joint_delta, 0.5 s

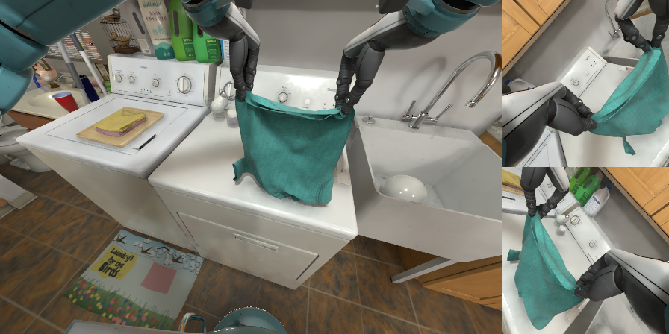R joints 120 42 -74 112 85 -95 61, 464 -142 1216, 0 0 -100, 99 17 0, 0, tips 16 38 125, 21 51 126, 8 52 126. L joints 118 27 -76 96 84 -86 47, 506 51 1217, 0 0 -100, -91 42 0, 0, tips 17 -37 125, 22 -52 126, 6 -43 123. Torso joints 300. Base. Camera 151 6 1357, 69 6 -72, 8 -100 0

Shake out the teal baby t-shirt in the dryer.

R468413469431439531513500t504537481i498476487m497488493 L456556497476482534416500t502464481i497525487m499506496
